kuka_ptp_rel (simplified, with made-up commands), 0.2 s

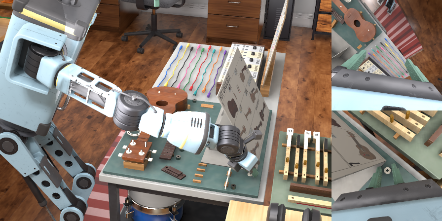R joints 94 28 -79 30 -71 51 -53, 733 -327 829, 43 38 -82, 66 -75 0, 28. L joints 151 58 -90 114 123 -110 87, 366 282 1210, 0 0 -100, -42 91 0, 110. Torso joints 438. Base. Camera 494 -1782 1878, -3 87 -49, 100 4 1

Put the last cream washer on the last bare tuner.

R: PTP_REL {A1 -0.06, A2 -0.40, A3 0.13, A4 -0.77, A5 0.14, A6 0.08, A7 -0.48}
L: PTP_REL {A1 -0.04, A2 -0.03, A3 -0.02, A4 -0.08, A5 -0.05, A6 0.00, A7 -0.06}
